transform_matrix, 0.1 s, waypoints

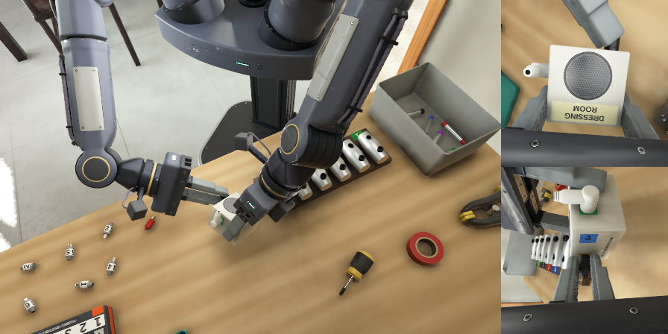R 528 183 79, -32 84 -43, 61 -17 -77, 13. L 559 249 78, 41 -36 -84, -84 21 -50, 70. Camera 733 384 648, -44 -26 -86, -43 90 -6
right matrix: 0.725 0.611 -0.316 0.528 0.509 -0.167 0.844 0.183 0.463 -0.774 -0.432 0.079; gripper: 0.013
left matrix: -0.360 -0.840 0.406 0.559 -0.908 0.215 -0.361 0.249 0.216 -0.499 -0.839 0.078; gripper: 0.070

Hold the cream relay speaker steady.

right matrix: 0.733 0.605 -0.310 0.529 0.499 -0.168 0.850 0.187 0.462 -0.778 -0.425 0.079; gripper: 0.000
left matrix: -0.366 -0.844 0.393 0.557 -0.901 0.216 -0.376 0.243 0.233 -0.492 -0.839 0.077; gripper: 0.060
